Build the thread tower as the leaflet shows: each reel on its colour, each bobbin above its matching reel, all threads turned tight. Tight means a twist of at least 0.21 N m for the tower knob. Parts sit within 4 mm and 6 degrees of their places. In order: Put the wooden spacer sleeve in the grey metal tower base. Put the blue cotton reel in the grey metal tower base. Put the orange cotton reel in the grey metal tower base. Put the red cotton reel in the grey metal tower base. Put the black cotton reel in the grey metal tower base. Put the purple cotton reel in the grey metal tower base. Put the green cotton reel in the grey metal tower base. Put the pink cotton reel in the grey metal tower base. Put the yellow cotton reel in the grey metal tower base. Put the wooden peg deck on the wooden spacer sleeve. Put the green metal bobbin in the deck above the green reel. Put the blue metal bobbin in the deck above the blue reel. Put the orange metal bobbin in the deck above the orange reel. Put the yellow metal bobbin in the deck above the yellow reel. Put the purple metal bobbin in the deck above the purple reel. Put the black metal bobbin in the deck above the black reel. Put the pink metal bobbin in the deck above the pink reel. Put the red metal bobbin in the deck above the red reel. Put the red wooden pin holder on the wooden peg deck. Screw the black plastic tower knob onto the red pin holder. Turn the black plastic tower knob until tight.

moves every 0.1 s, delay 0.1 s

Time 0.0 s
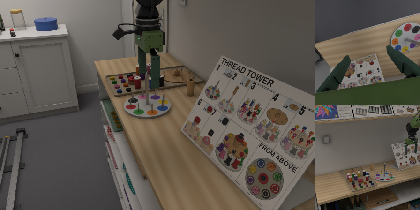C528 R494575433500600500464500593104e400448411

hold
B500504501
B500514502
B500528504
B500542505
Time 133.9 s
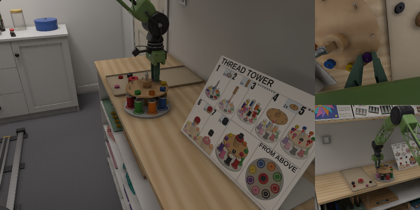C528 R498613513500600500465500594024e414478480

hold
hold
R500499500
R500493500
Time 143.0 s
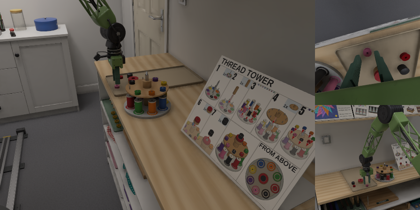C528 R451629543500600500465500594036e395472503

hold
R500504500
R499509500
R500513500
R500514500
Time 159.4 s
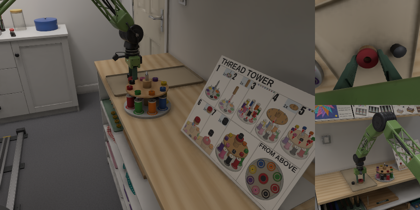C528 R469633557500600500465500594053e405486511

R500497499500500500490
R500490499
R502481494
R505473485
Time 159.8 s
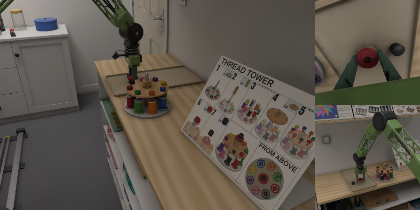C528 R470629556500600500465500594053e404484509

R509468475
R511467468
R512469464
R513470461
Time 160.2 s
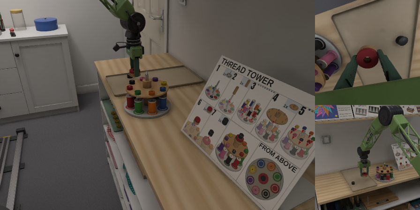C528 R474615543500600500465500594053e401474498

R514471460
R514472459
R514474459
R514475459
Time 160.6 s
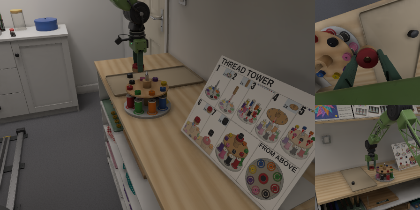C528 R480603525500600500465500594053e400467485

R514475458
R515475457
R514478459500500500500
R513483462
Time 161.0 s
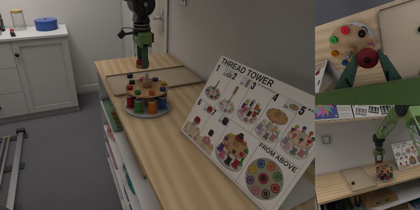C528 R486593507500600501465499594053e399462473

R511490469
R507499480
R504506490
R502506496
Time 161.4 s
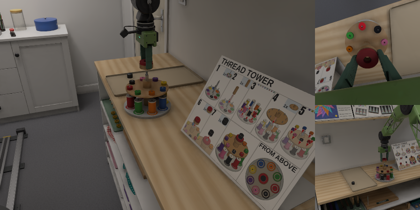C528 R490591497500600500464500593053e400462468

R500504499
hold
hold
hold
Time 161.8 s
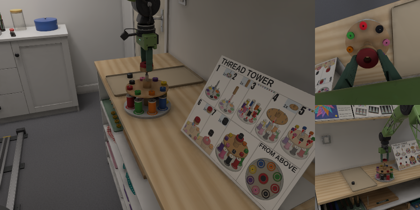C528 R490593497500600500464500593053e401462468

R500506501
R500513501
R500514500
R500511499
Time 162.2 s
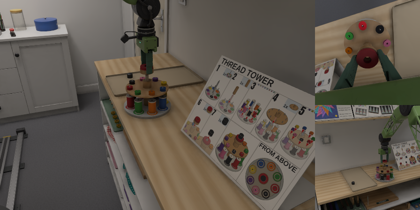C528 R490597497500600500464500593053e402464468

R500513500
R500516500
R500514500
R500509500
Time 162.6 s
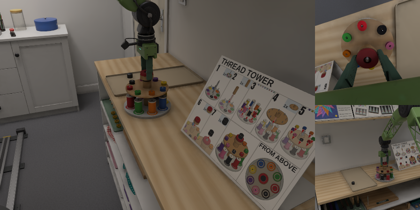C528 R490603497500600500465500593053e405466469

R500505500
hold
hold
R500500500500500500515
hold
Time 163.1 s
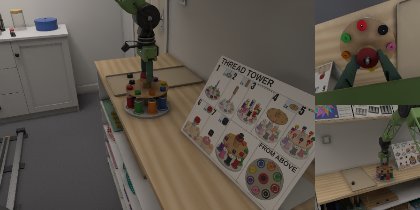C528 R490604497500600500465500593053e405467469

hold
hold
R500499500
R500493500
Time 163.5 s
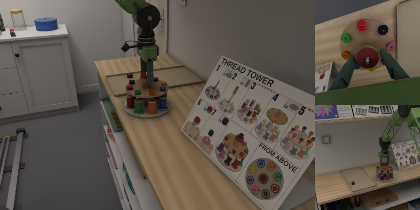C528 R490604497500600500465500593068e405466469

R500486501
R499479503500499500500
R498475506500498500500
R495479515500495500500
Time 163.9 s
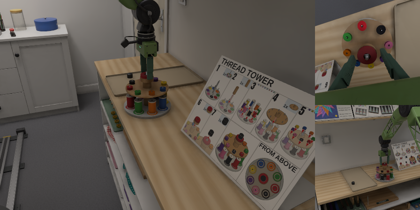C528 R490597498500600500464500593068e401463469

R492489525500491500500
R488499535500488500500
R485504542500486500474
R484510546500485500500
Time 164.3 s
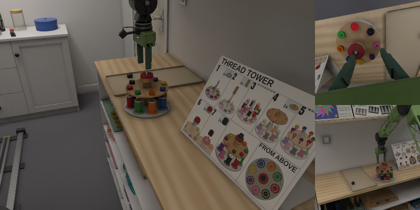C528 R485593510500600500450500587068e398462476

R484515546500484500500
R484518546500484500500
R485519546500485500500
R485519546500485500500
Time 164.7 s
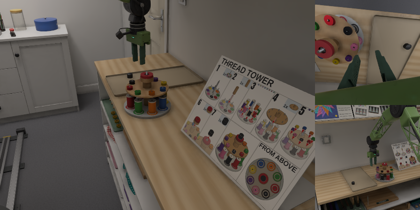C528 R478600530500600500431500573042e397467489

R484518545501484500500
R484520545501484500500
R485520545500485500500
R485521545500485500500
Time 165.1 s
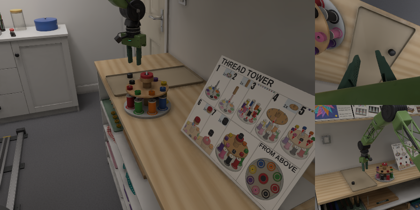C528 R472608550500600500416500555042e397473502

R485522544500485500500
R485523541501486500500
R487524537501488500500
R491522526500492500500
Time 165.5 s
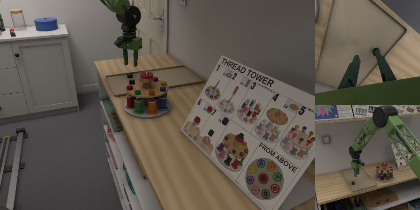C528 R465618569500600500406500535042e396481515

R495518515500495500500
R498512506
R500507501
hold
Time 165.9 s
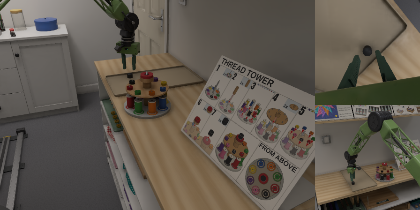C528 R463625575500600500404500529042e397485519

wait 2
R500500500
R500501500
R500505500
R500511501
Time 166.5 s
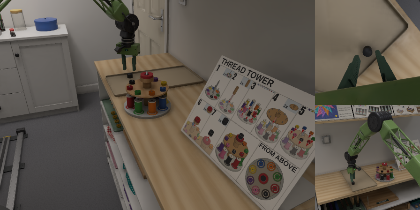C528 R463625575500600500404500529042e398485519

R500517501
R500520500
R500516500
R500510500
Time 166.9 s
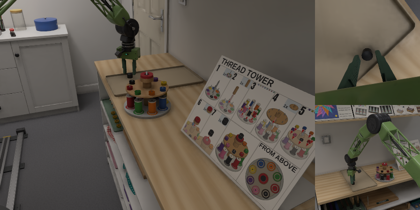C528 R463633575500600500404500529042e400489521

hold
hold
R500500500500500500460
R500500500500500500460
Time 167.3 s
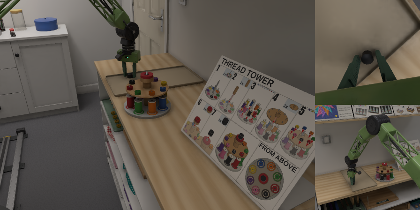C528 R463634575500600500404500529042e400490522

R500500500500500500460
hold
hold
hold
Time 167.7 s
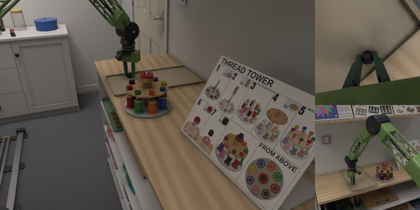C528 R463634575500600500404500529029e400490522

R500499500
R501494498500499500500
R502487495500498500500
R505479484500495500500
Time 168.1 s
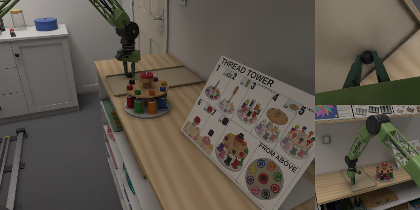C528 R463633574500600500404500528029e400488520

R509474472500491500500
R512473463500488501500
R514474459500486501500
R515475457500485500500
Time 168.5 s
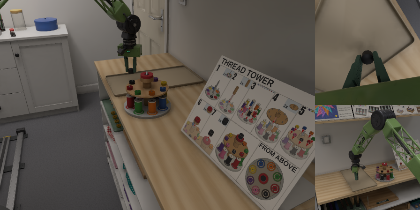C528 R468622561500600500401499514029e400479509

R515475456500485500500
R515477456499485500500
R516478456499485500500
R515478456500485500500
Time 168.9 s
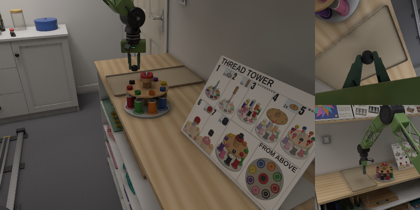C528 R474611542500600500400500490029e400472495

R515478456500485500500
R515478456500485500500
R515478455499485500500
R515478455499485500500
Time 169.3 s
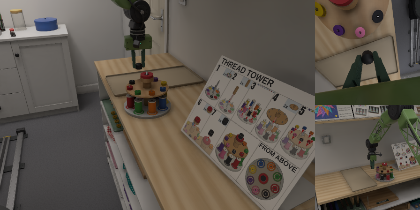C528 R481601523500600501405500468029e400466482

R516480456500485500500
R515481457500486500500
R513485461500488500500
R509492472500491500500
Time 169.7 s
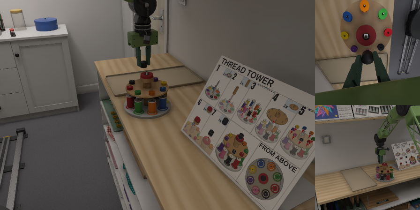C528 R487593504500600500415500448029e400462470

R506499483499494500500
R503504492499497500500
R501504497
R500503500
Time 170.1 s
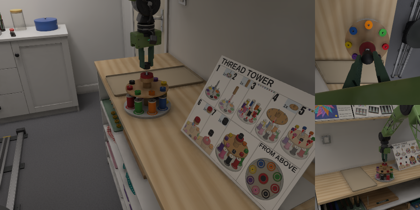C528 R490593497499600500419499442029e401462468

hold
hold
R500500500
hold
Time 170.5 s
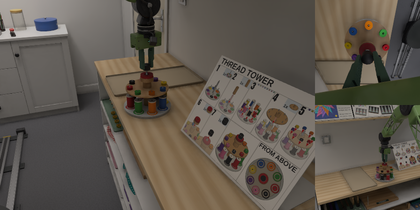C528 R490593497499600500419499442029e401462468

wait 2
R500503500
R500506500
R500507500
R500506500
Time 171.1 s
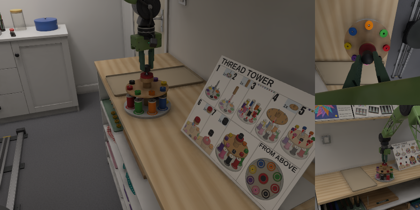C528 R490595497499600500419499442029e402463468

R500506500
R500505500
R500503500
hold
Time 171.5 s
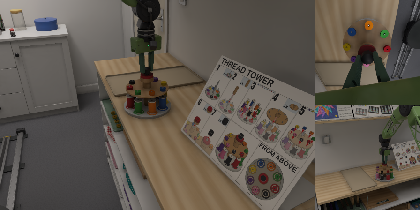C528 R490597497500600500419499442029e403464468

hold
R500501500500517499500
R500501500500534499500
R500501500500540500500
R500501500500541500500
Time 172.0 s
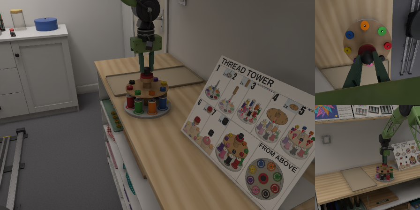C528 R490597497500600500404500470029e402464468

R500501500500541500500
R500501500500541500500
R500501500500541500500
R500501500500541500500
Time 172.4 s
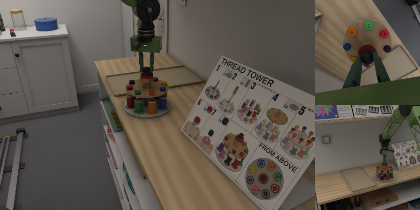C528 R490597497500600500405500531029e403464468

R500501500500541500500
R500501500500541500500
R500501500500540500500
R500501500500540500500
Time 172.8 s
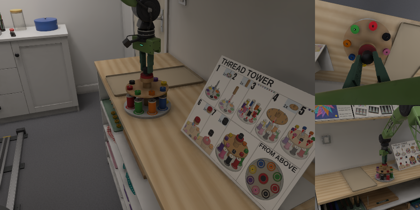C528 R490597497500600500441500581029e403464468

R500501500500541500500
R500501500500541500500
R500501500499541500500
R500501501499540500500
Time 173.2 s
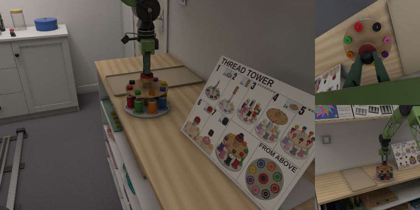C528 R490597497500600500498500600029e403464468

R500501501500540500500
R500501500500541500500
R500501500500541500500
R500501501500540500500
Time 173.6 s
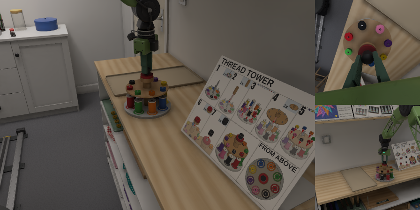C528 R490597497500600500556500583029e402464468

R500501501500540500500
R500501501500541500500
R500501501500541500500
R500501501500540500500
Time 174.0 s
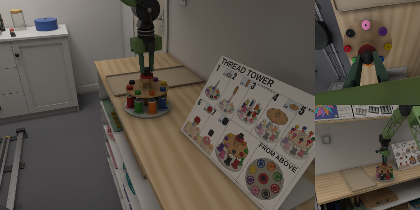C528 R490597497500600500594500535029e402464468

R500501501500540500500
R500501501500541500500
R500501501500541500500
R500501501500541500500
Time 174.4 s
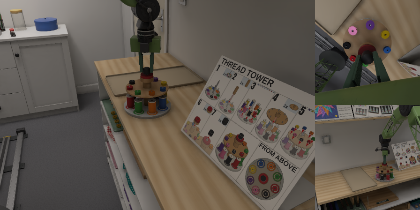C528 R490597497500600500597500474029e402464468

R500501501500540500500
R500501501500540500500
R501501501500540500500
R501501501500527500500
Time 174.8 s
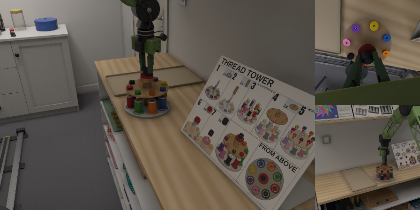C528 R490597497500600500564500423029e402464468

R501501501500510500500
hold
hold
R501501501500500500510
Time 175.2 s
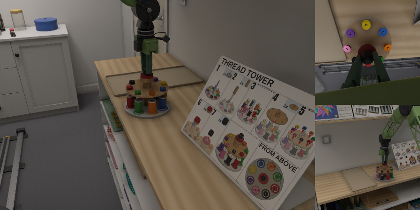C528 R490597497500600500551500414029e402464468

R501501501500500500509
hold
hold
R500499499500493500500
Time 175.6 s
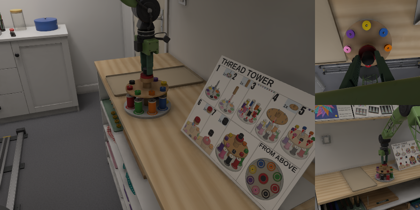C528 R490598497500600500550500414038e403464469

R500500499500478500500
R500500500500465500500
R500500501500460500500
R500500500500460500500
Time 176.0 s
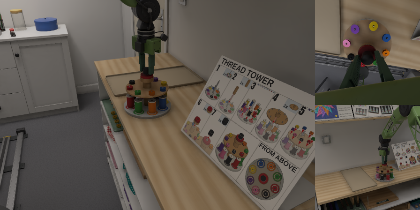C528 R490597497500600500583500444038e403464469

R500500500500460500500
R500500500500460501500
R500500500500460501500
R500500500500460500500
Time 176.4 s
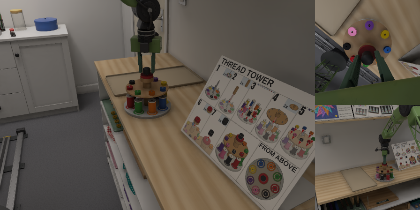C528 R490598497500600500600500502038e403464469

R499500500500461500500
R500500500500461500500
R500500500500460500500
R500500500500460500500
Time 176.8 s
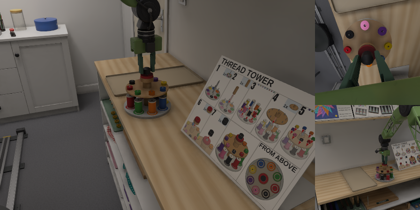C528 R490597497500600500581500558038e403464469

R500500500500460500500
R500500500500460500500
R500499500500460500500
R500500500500460500500
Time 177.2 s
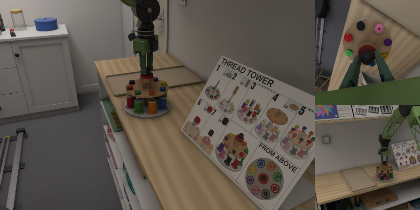C528 R490597497500600500533500594038e402464469

R500501500500460501500
R500500500500460501500
R500500500500460500500
R500500500500460500500
